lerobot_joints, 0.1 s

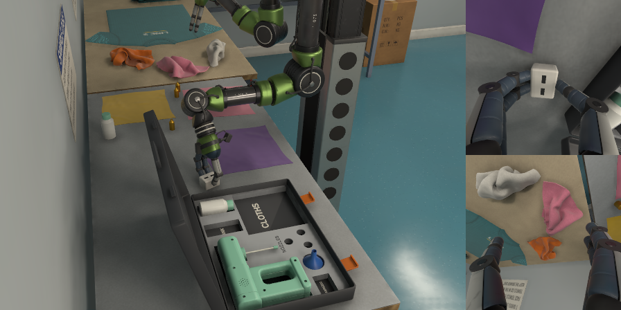R joints 48 -12 133 -38 -81 -120, 278 -549 243, 18 -29 -94, 36 91 -21, 126, tips 0 -75 146, 12 74 147, -12 74 147. L joints 5 -8 98 -39 -101 -77, 384 315 32, 0 0 -100, -37 93 0, 35, tips 0 26 145, 12 -26 146, -12 -26 146. Torso joints 726. Base. Camera 563 1454 884, -18 -81 -56, -98 22 0
{"right_j1.pos": 47.6, "right_j2.pos": -12.2, "right_j3.pos": 133.5, "right_j4.pos": -38.1, "right_j5.pos": -81.4, "right_j6.pos": -120.1, "right_grip.pos": 100, "right_thumb_x.pos": 0.0, "right_thumb_y.pos": -74.9, "right_thumb_z.pos": 145.6, "right_index_x.pos": 11.5, "right_index_y.pos": 73.6, "right_index_z.pos": 146.7, "right_middle_x.pos": -11.5, "right_middle_y.pos": 73.7, "right_middle_z.pos": 146.7, "left_j1.pos": 5.1, "left_j2.pos": -7.6, "left_j3.pos": 98.0, "left_j4.pos": -38.6, "left_j5.pos": -100.8, "left_j6.pos": -77.1, "left_grip.pos": 27, "left_thumb_x.pos": 0.0, "left_thumb_y.pos": 26.0, "left_thumb_z.pos": 144.6, "left_index_x.pos": 11.5, "left_index_y.pos": -25.8, "left_index_z.pos": 146.5, "left_middle_x.pos": -11.5, "left_middle_y.pos": -25.7, "left_middle_z.pos": 146.4, "t1.pos": 726.0, "forward.pos": 0.0, "left.pos": 0.0, "turn_left.pos": 0.0}

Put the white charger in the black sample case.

{"right_j1.pos": 47.6, "right_j2.pos": -12.2, "right_j3.pos": 133.5, "right_j4.pos": -38.1, "right_j5.pos": -81.4, "right_j6.pos": -120.1, "right_grip.pos": 100, "right_thumb_x.pos": 0.0, "right_thumb_y.pos": -74.8, "right_thumb_z.pos": 145.6, "right_index_x.pos": 11.5, "right_index_y.pos": 73.6, "right_index_z.pos": 146.8, "right_middle_x.pos": -11.5, "right_middle_y.pos": 73.6, "right_middle_z.pos": 146.8, "left_j1.pos": 5.1, "left_j2.pos": -7.7, "left_j3.pos": 98.7, "left_j4.pos": -38.7, "left_j5.pos": -101.3, "left_j6.pos": -77.5, "left_grip.pos": 16, "left_thumb_x.pos": 0.0, "left_thumb_y.pos": 10.9, "left_thumb_z.pos": 140.4, "left_index_x.pos": 11.5, "left_index_y.pos": -12.8, "left_index_z.pos": 143.3, "left_middle_x.pos": -11.5, "left_middle_y.pos": -12.8, "left_middle_z.pos": 143.2, "t1.pos": 726.0, "forward.pos": 0.0, "left.pos": 0.0, "turn_left.pos": 0.0}
